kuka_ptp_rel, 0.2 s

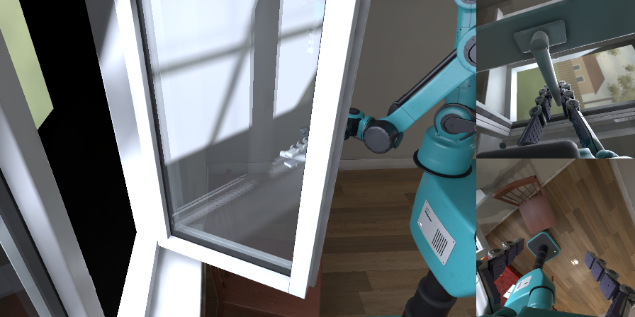R joints 47 11 91 0 90 1, 373 -538 1438, 0 0 -100, -74 -67 0, 116. L joints -46 37 150 91 -86 -1, 558 -3 1347, 77 64 -1, 2 -1 100, 16. Torso joints 405. Camera 733 755 1889, -4 -81 -58, -100 5 0

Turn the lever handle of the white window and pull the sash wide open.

R: PTP_REL {A1 -0.11, A2 -0.11, A3 -0.01, A4 -0.02, A5 -0.02, A6 0.11}
L: PTP_REL {A1 -3.34, A2 4.13, A3 -4.78, A4 -0.25, A5 -8.46, A6 -0.03}
L: GRIP(0.0)
